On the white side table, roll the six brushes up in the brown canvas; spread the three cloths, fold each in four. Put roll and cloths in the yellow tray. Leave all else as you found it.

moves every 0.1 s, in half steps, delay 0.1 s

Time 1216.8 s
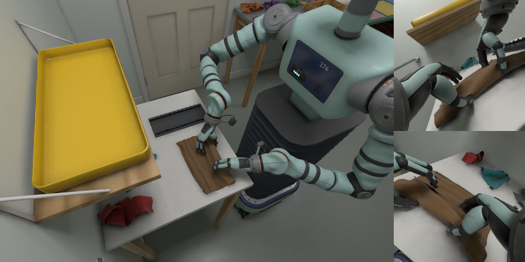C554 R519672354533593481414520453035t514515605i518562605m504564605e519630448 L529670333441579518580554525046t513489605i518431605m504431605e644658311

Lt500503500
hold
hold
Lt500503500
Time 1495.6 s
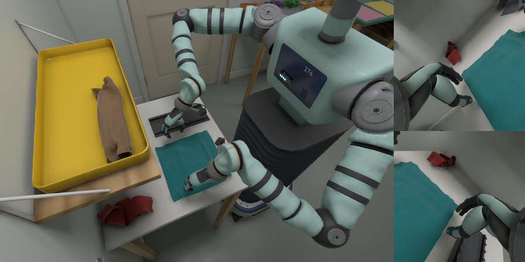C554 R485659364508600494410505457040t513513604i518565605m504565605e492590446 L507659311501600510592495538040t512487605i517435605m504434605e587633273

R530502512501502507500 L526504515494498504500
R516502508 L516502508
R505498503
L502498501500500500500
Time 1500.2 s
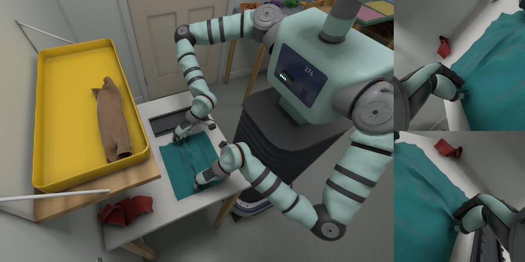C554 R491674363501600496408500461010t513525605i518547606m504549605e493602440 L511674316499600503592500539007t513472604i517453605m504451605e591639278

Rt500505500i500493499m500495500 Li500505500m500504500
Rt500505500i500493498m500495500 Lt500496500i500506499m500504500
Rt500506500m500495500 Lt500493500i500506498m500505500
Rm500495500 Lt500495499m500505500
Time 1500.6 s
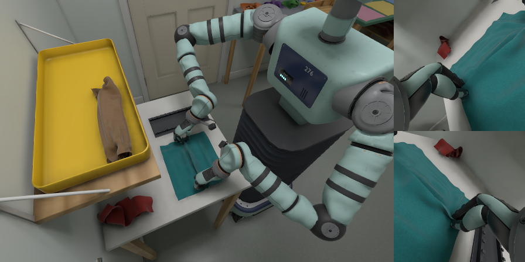C554 R491674363501600496408500461002t512528605i518542606m504544605e493602440 L511674316499600503592500539002t513471605i518457606m504455605e591639278

Rt500502499m500495500 Lt500497499i500503499m500504500
Rt501509498i499496499m500498499 Lt500488496i499508497m500504498
R501502503t502517494i498491496m500496497 Lt501480493i499512495m500505497
Rt502524491i498487494m500494496 L502500501t502474490i498516493m500506496
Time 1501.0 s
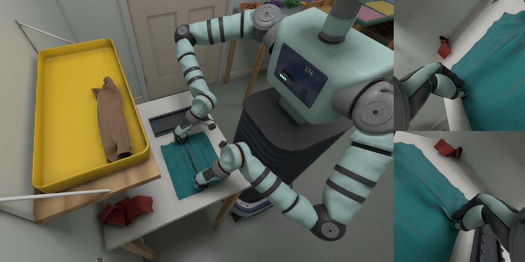C554 R491674363501600496408500461000t512528606i518541605m503541606e493602440 L511674316499600503592500539001t513471606i518458606m504457606e591639278

Rt503525490
R502504501i499487494
L502500501m501506497
R501502503 L502502501
hold
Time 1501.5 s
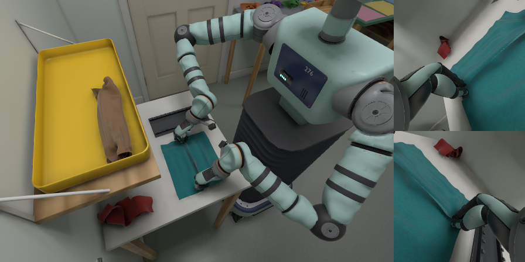C554 R491674363501600496408500461000t512530605i517541605m502541605e493602440 L511674316499600503592500539000t513470606i518458605m503458605e591639278

hold
Rm502494497
R502504501 L502500501
hold
R502502501
hold
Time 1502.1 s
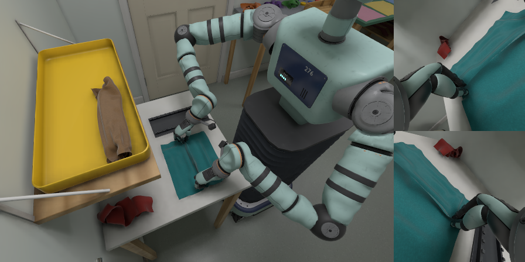C554 R491674363501600496408500461000t512529605i517540605m503542605e493602440 L511674316499600503592500539000t514470606i518458605m504458605e591639278

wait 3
L503502499
hold
hold
R502504501 L500500500
hold
R502502501
L502502501
hold
hold
R502498501 L502498501
R502494501 L502492501
R502488501 L500486500
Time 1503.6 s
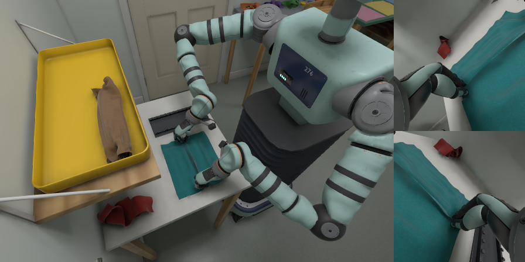C554 R491673363501600497408500461000t512530605i517540605m503542605e493602440 L511673316499600504592500539000t514470606i518458605m504458605e591639278

R504480502 L503482499
R504476502501500498500 L504478500
R503476499502498496500 L504474502501502498500
R502474501501498494500 L502472501504502496500
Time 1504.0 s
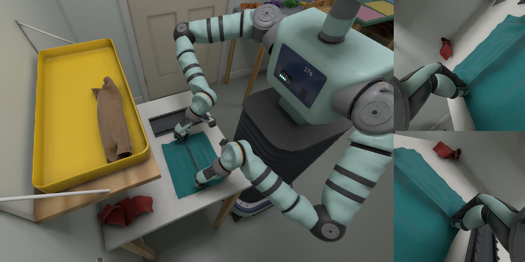C554 R491670363502600497408501461000t512530605i517540605m503542605e492600441 L511670316499600504592500539000t514470606i518458605m504458605e591639277

R504470502502498492500 L504470502505500494500
R504468502503496490500 L505468503506500492500
R504468502502496487500 L505468503507500490500
R504466502503496486500 L506466501508500488500
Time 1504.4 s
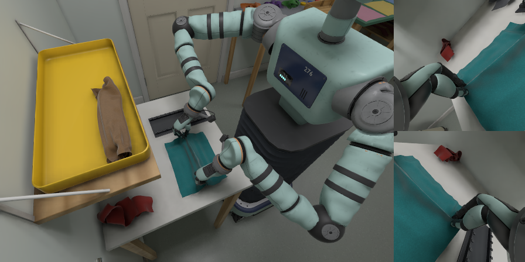C554 R492664363509600498409508459000t512530605i517540605m503542605e492595442 L512664317504600508592493538000t513470606i518458605m504458605e589637277

R504466502504496487500 L507466504509502487500
R504466502504498487500 L505468503506502487500
R505468503505498485500 L506470501506500487500
R507470504506498483500 L508468502508500484500
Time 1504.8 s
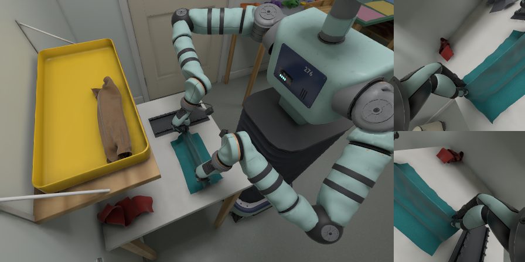C554 R493657364519598502412518457000t512530605i517540605m503542605e491589444 L513657317514598513591482537000t513470606i518459605m504458605e585633275

R507470504507500481500 L509468504507500481500
R509470504510500480500 L511470505508500479500
R511470505512500477500 L513470506512500477500
R513470506511500474500 L513470506512500475500
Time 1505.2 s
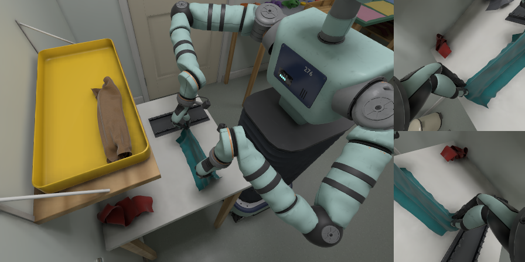C554 R495651365534594508416534458000t512530605i517540605m503542605e491583443 L515651318528594520587467535000t513470606i518459605m504458605e579626273

R513470504510500476500 L513470504511500474500
R513472504511500479500 L512472504510500476500
R513476504511500479500t503523491 L511476505510500480500
R511482505509500482500 L509480504508500484500
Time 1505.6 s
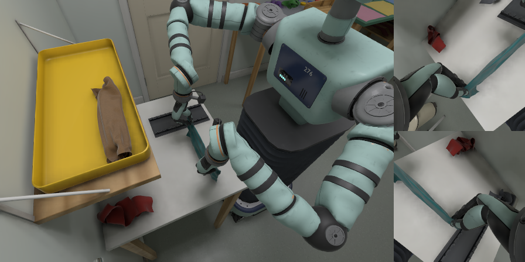C554 R498645366550585515423552462000t512530605i517541605m503542605e491578442 L518645320544585527580449532000t513470606i518459605m504458605e574617270

R507486504506500487500 L507484504506500487500
R505492503 L505490503504500493500
hold
R502496501
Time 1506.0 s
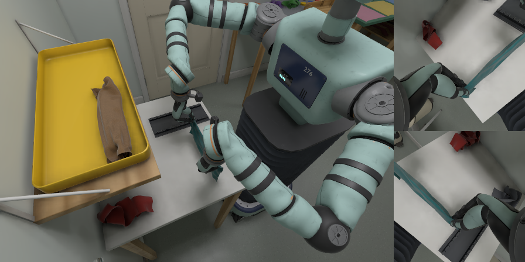C554 R499642366556581518428559464000t512530605i517541605m503542605e491577441 L520642320551581530575441530000t513470606i518459605m504458605e572612269

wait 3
R502498501
R501500503
hold
hold
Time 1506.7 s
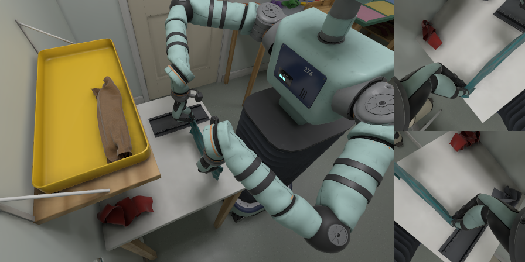C554 R499643366556581518428559464000t512530605i517541605m503542605e491577441 L520642320551581530575441530000t513470606i518459605m504458605e572612269

hold
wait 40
R500504500501500498500 L498504499
R496512498 L495512497501500498500
R491518496501500498500 L493518496502500496500
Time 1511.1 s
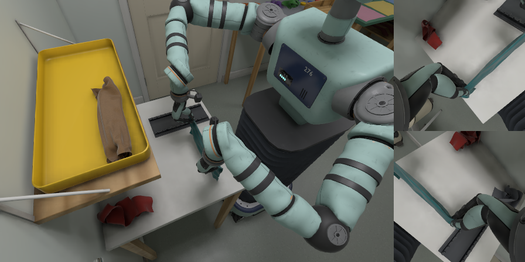C554 R499644366557580518428560464000t512530605i517541605m503542605e491577440 L519643320551580530575441530000t513470606i518459605m504458605e572613269

R487520494502500496500 L489522495502500496500e496524516
R487520494 L487524494e496526518
R487520496501500498500 L486522493499500497500e494520517
R483518494 L484518492
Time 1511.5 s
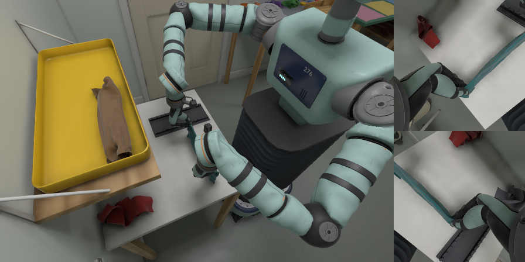C554 R495649365559578519429562465000t512530605i517541605m503542605e490581438 L516649319553579531574439529000t513470606i518459605m504458605e572617272

R480516490 L481514493
R479514489 L479514489
R477514488 L477514488
R476514490 L476514490
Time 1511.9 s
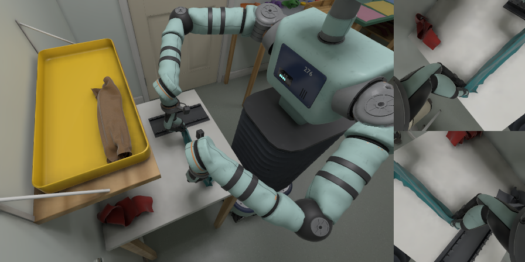C554 R490653363559578519430562465000t512530605i517541605m503542605e490584435 L511653316554578531573438529000t513470606i518459605m504458605e570619275

R476514490 L476514490
R474516489 L476516490
R477520488 L477518488
R477522488499500502500 L477520488498500504500
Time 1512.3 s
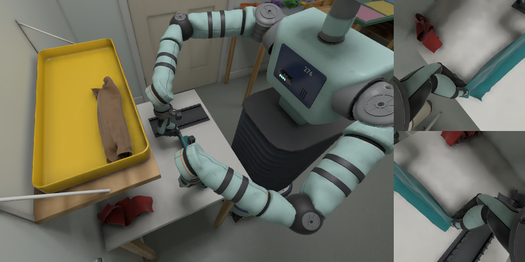C554 R484657360559578520430562465000t512530605i517541605m503542605e490588431 L505657314554578531573438529000t513470606i518459605m504458605e567621279

R475522488498500504500 L476522490e488518528
R476522490 L476522490
R478522491 L476522490
R478520491 L478520491498500504500
